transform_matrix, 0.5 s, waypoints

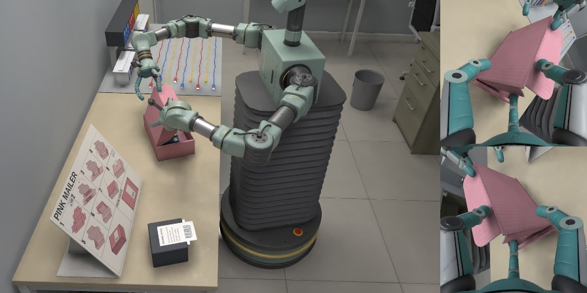R 574 -52 184, -13 78 -61, 39 -53 -75, 87, tips 0 -52 146, 44 25 147, -44 27 146. L 542 132 184, 13 -78 -61, -20 -62 76, 87, tips 0 52 147, 44 -26 147, -45 -26 146. Base. Camera 620 1412 1105, -17 -75 -64, -98 20 3
right matrix: 0.910 0.394 -0.127 0.574 0.337 -0.527 0.780 -0.052 0.240 -0.753 -0.613 0.184; gripper: 0.087; thumb: 0.000 -0.052 0.146; index: 0.044 0.025 0.147; middle: -0.044 0.027 0.146
left matrix: 0.971 -0.201 0.128 0.542 -0.026 -0.624 -0.781 0.132 0.237 0.755 -0.611 0.184; gripper: 0.087; thumb: 0.000 0.052 0.147; index: 0.044 -0.026 0.147; middle: -0.045 -0.026 0.146
base: 0.000 0.000 0.000

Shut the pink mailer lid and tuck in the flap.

right matrix: 0.674 0.728 -0.123 0.529 0.580 -0.420 0.698 -0.056 0.457 -0.542 -0.705 0.146; gripper: 0.085; thumb: 0.000 -0.050 0.147; middle: -0.044 0.024 0.146
left matrix: 0.827 -0.551 0.111 0.499 -0.327 -0.632 -0.702 0.121 0.457 0.544 -0.703 0.146; gripper: 0.084; thumb: 0.000 0.051 0.147; index: 0.043 -0.025 0.147; middle: -0.043 -0.024 0.146
